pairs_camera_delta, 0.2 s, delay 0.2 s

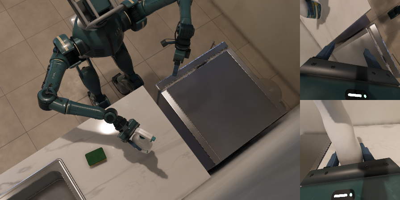R -34 209 1479, 72 65 24, -58 76 -31, 57. L 127 -159 1478, -14 68 72, 21 -69 70, 90. Camera 2502, 4 -35 -93

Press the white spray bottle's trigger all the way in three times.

R: position x=+68 y=-68 z=+30 rotation rx=+0.4 ry=-1.9 rz=-6.1 grip=-9 | L: position x=+37 y=-11 z=+6 rotation rx=-9.4 ry=-23.2 rz=-15.5
